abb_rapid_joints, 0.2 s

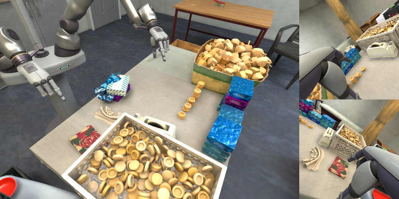R joints -13 29 128 -148 25 141, 532 -53 177, 16 10 -98, 97 16 18, 67, tips 16 -9 137, 28 112 138, 5 37 98, -11 31 88. L joints 31 25 105 -81 -24 41, 602 468 215, 37 -7 -93, -91 16 -38, 66, tips 16 9 136, 28 -111 138, 5 -36 98, -11 -31 88. Camera 1157 -66 657, -54 46 -70, 62 78 4
T_ROB_R: MoveAbsJ [-12.7,29.0,128.0,-147.9,24.8,140.8], vmax, fine, tool0;
T_ROB_R: g_MoveTo 66.8;
T_ROB_R: Set_thumb [16.5,-9.2,136.6];
T_ROB_R: Set_index [28.1,111.6,138.3];
T_ROB_R: Set_middle [5.5,36.6,98.4];
T_ROB_R: Set_ring [-10.9,30.8,87.8];
T_ROB_L: MoveAbsJ [30.8,24.5,105.2,-81.2,-24.2,40.7], vmax, fine, tool0;
T_ROB_L: g_MoveTo 66.5;
T_ROB_L: Set_thumb [16.4,9.3,136.4];
T_ROB_L: Set_index [28.0,-111.0,138.4];
T_ROB_L: Set_middle [5.5,-36.3,98.4];
T_ROB_L: Set_ring [-10.9,-30.5,88.1];

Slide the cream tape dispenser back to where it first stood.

Stop;
